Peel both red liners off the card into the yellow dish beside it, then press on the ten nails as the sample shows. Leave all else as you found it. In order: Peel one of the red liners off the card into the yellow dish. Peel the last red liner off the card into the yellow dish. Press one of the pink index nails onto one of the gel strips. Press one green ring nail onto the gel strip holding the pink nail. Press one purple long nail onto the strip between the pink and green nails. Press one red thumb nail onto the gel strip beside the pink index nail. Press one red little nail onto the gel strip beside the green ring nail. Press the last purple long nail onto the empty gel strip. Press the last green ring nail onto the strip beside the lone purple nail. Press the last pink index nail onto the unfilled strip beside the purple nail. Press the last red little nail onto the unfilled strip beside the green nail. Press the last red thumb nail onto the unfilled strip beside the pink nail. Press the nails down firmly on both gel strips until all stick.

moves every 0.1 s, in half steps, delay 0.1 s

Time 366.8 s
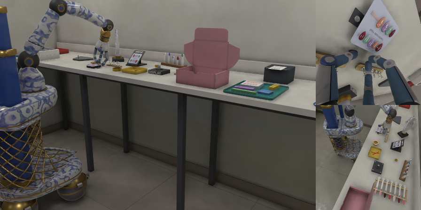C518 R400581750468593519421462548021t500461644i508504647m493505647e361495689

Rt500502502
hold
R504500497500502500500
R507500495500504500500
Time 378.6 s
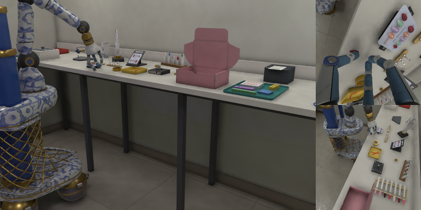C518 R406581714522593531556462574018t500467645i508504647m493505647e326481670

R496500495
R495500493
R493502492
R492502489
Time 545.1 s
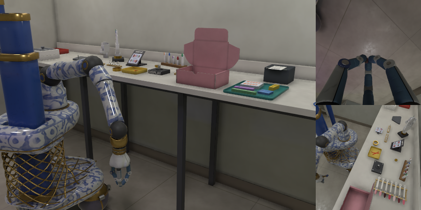C518 R458681544500600500586500448004t500486648i507504647m493504647e425557589

R500456500e500456500
R500460500e500458500
R500468500e501466498
R500476500e501474498
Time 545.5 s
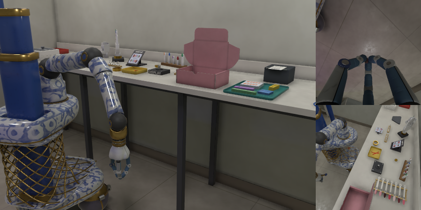C518 R458672544500600500586500448004t500486648i507504647m493504647e425548589

R499484502e500482500
R499492502e500492500
R500496500e500498500
Re498498499
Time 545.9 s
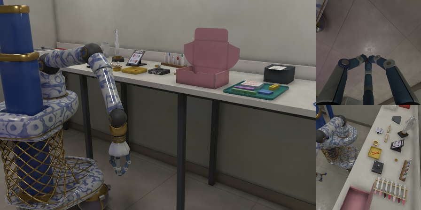C518 R458669544500600500586500448004t500486648i507504647m493504647e425546588

hold
hold
R499484502
R497466505498498499500
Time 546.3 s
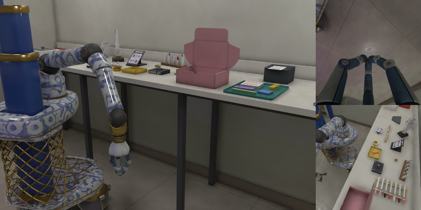C518 R458669544500600500586500448004t500486648i507504647m493504647e425545588

R495438509497496496500
R494416512497496496500
R493400514498494495500
R493396514498494495500
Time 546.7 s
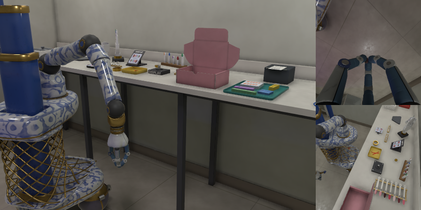C518 R457655546503600498587496451004t500486648i507504647m493504647e421530593

R491394513498494495500
R491394513497496496500
R493394514497496496500
R493394517498494495500
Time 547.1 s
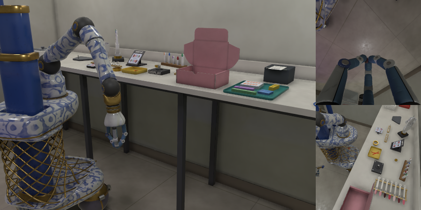C518 R455633549508600496588491454004t500486648i507504647m493504647e413512600

R492394516498494495500
R491394518498494495500
R492396525497494494500
R491400536497492494500
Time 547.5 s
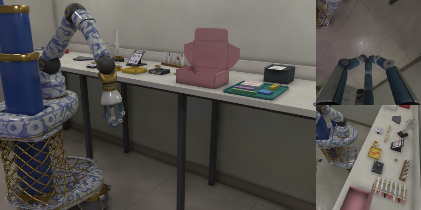C518 R454610553513599494590486458004t500486648i507504647m493504647e402498609

R490408549498488495500
R489416560499482493500
R489426573498476490500
R487434581499472488500
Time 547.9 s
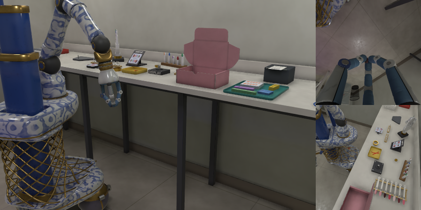C518 R452591564519598494593480468004t500486648i507504647m493504647e388488620

R488446588501468489500
R488454593501468489500
R488458597501470489500
R489460600501470489500
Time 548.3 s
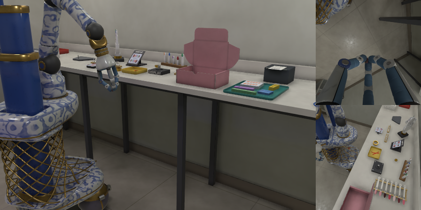C518 R449580583529596498595471489004t500486648i507504647m493504647e371482629

R489462600501470489500
R487462599501470489500
R484464600501470489500
R482468599500470491500
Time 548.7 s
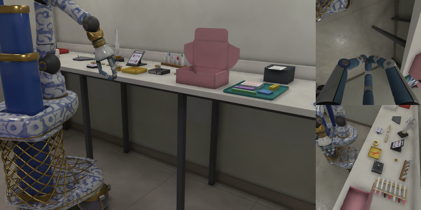C518 R446571604536593504593464510004t500486648i507504647m493504647e355481636

R478472599502472492500
R473476601502472492500e435510521
R470484602503474495500
R466488600501476498500
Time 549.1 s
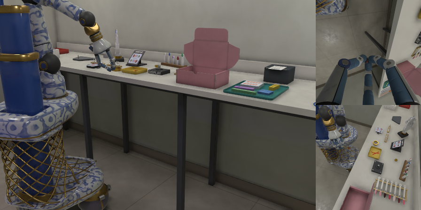C518 R441566625540591512586458528004t500486648i507504647m493504647e340483640

R463494598502478501500
R460498599502478501500
R458500598502478501500
R457502597502478501500e461516502
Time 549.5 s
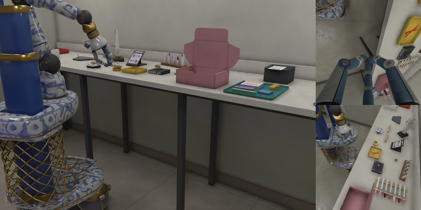C518 R433565646538591518581458541004t500486648i507504647m493504647e329486640

R457502597502480501500
R457502597502480501500
R456502599502478501500
R456502599504478502500e486506493
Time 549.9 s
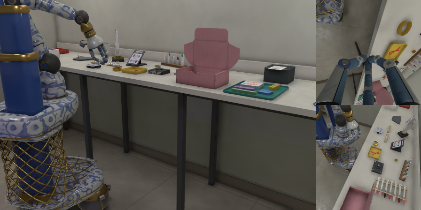C518 R423565666536591523574458553004t500486648i507504647m493504647e322489640

R456502599504480502500e490506502
R457502597502480501500e494504503
R457504600502476501500e503500504
R458504598502474501500
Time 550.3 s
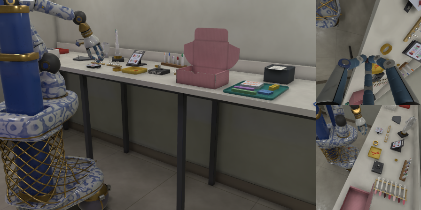C518 R413566686532591528565458563004t500486648i507504647m493504647e319490641

R464504587504478502500
R469506572504484502500
R476506560502490501500
R480506551
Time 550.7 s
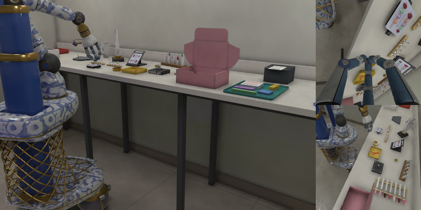C518 R405567703527591532556458571004t500486648i507504647m493504647e323489640

R482506547
R483506545
R483508545
R483510545
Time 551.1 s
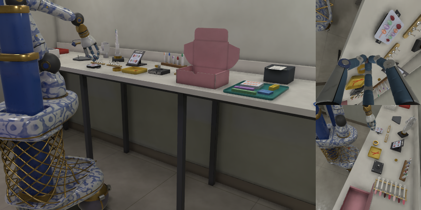C518 R401569713527591532556458572004t500486648i507504647m493504647e326488643

R484512544
R486512545
R487512543
R489512539
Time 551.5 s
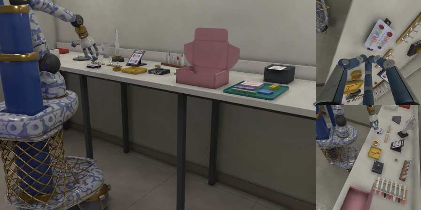C518 R398571722527591532556458572004t500486648i507504647m493504647e329487647

R491508527
R493504517
R497502510
R500502504
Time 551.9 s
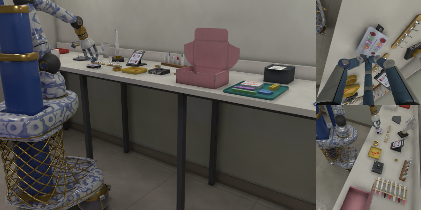C518 R396573728527591533556458571004t500486648i507504647m493504647e331486649

hold
hold
hold
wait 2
R500502500507494499500
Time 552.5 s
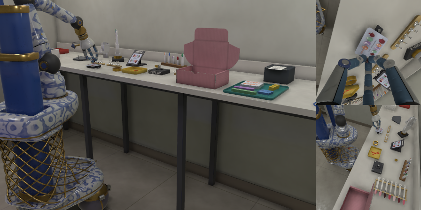C518 R396573728526591533556458571004t500486648i507504647m493504647e331486649

R498504499514490498500
R499504497517486498500
R498504499519484498500
R498504499521484499500
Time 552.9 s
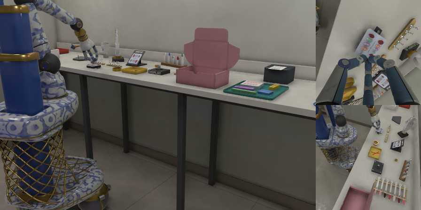C518 R396574728524587543550450571004t500486648i507504647m493504647e336484642

R499506497519486498500
R499504497514488498500
R498504499512492499500
R500502500507496499500
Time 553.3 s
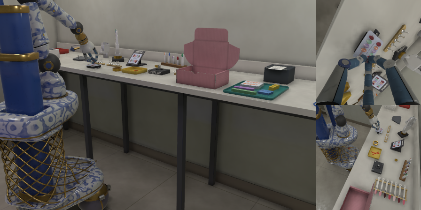C518 R396575728520580556543441569004t500486648i507504647m493504647e342482636

R500502500503498499500
hold
hold
hold
